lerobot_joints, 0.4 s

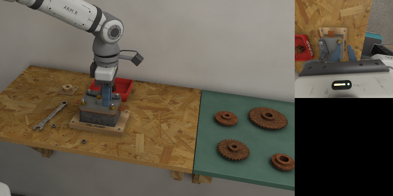R joints 33 13 110 0 57 42, 443 -250 118, 0 0 -100, -97 -26 0, 23. Torso joints 358. Camera -359 -632 685, 81 26 -53, 34 -94 6
{"j1.pos": 33.1, "j2.pos": 12.9, "j3.pos": 109.9, "j4.pos": -0.2, "j5.pos": 57.4, "j6.pos": 42.1, "grip.pos": 21, "t1.pos": 357.6}

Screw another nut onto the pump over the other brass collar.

{"j1.pos": 33.5, "j2.pos": 10.6, "j3.pos": 115.5, "j4.pos": -0.2, "j5.pos": 53.8, "j6.pos": -4.4, "grip.pos": 21, "t1.pos": 357.6}
